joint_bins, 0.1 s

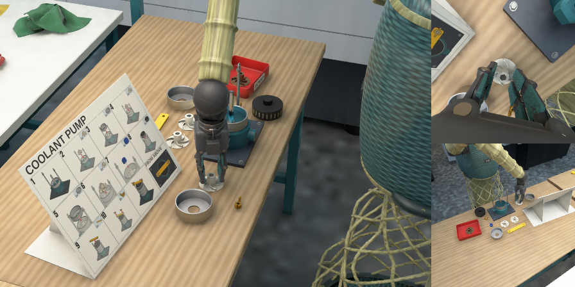R joints 117 1 47 115 -76 -43 -17, 536 129 43, 0 -1 -100, -91 -42 0, 35. Torso joints 657. Camera 122 1357 1131, 25 -75 -61, -95 -31 0

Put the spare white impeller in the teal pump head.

128 128 128 128 128 128 128 81 128
